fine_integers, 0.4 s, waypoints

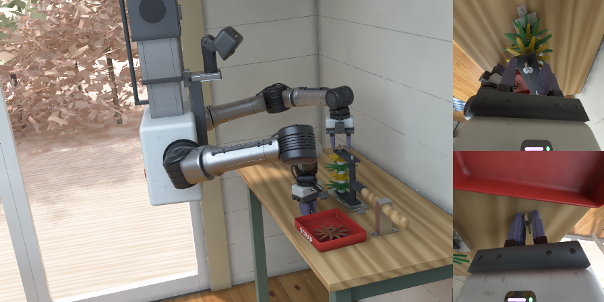R 435 -130 21, 0 0 -100, -85 -53 0, 16. L 587 1 196, 0 -1 -100, 96 -30 0, 40. Base. Camera 112 -1828 868, 4 94 -33, 99 -7 -10
43467,-12955,2114,-27480,15212,31,1571,58724,54,19645,25265,18620,-75,4031,0,0,0

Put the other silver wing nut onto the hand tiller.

45046,-12679,8986,-27435,15299,37,12,60552,6054,23837,22202,22191,28,8031,-58,-8,1
